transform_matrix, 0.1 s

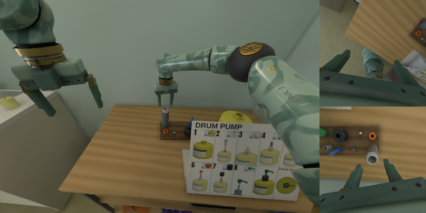R 615 -197 197, -1 -2 -100, 9 100 -2, 54. L 458 130 363, 0 0 -100, 0 -100 0, 110. Base. Camera 165 -25 546, 76 -23 -61, -29 -96 0
right matrix: -0.996 0.089 -0.006 0.615 0.089 0.996 -0.021 -0.197 0.004 -0.022 -1.000 0.197; gripper: 0.054
left matrix: 1.000 0.001 0.002 0.458 0.001 -1.000 -0.001 0.130 0.002 0.001 -1.000 0.363; gripper: 0.110
base: 0.000 0.000 0.000

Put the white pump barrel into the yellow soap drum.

right matrix: -0.996 0.090 -0.005 0.614 0.090 0.996 -0.021 -0.197 0.003 -0.021 -1.000 0.177
left matrix: 1.000 0.001 0.002 0.458 0.001 -1.000 -0.001 0.129 0.002 0.001 -1.000 0.363
